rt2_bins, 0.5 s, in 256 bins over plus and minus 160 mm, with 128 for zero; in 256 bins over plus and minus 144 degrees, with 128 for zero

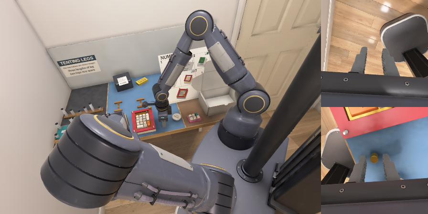R 416 -82 879, 0 0 -100, 58 -82 0, 31. L 383 201 974, 0 0 -100, -50 -87 0, 27. Base. Camera 49 366 1590, 45 -54 -71, -82 -56 -10

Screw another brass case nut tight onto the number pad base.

0 128 128 124 128 128 128 238 128 128 128 128 128 128 192 128 128 128
